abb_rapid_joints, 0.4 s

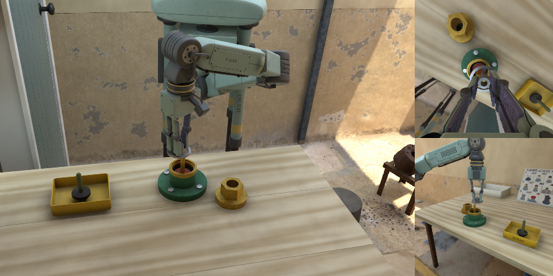R joints -44 118 71 86 63 108 -98, 712 -52 143, 1 0 -100, 73 -68 1, 22. Torso joints 523. Camera 1602 6 728, -84 1 -54, -2 100 5
MoveAbsJ [-43.5,117.6,71.1,85.9,62.8,108.3,-98.4], vmax, fine, tool0;
g_MoveTo 22.3;
Set_torso [523.5];

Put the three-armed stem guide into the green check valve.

MoveAbsJ [-46.1,117.0,70.5,88.8,61.9,107.8,-100.4], vmax, fine, tool0;
g_MoveTo 12.5;
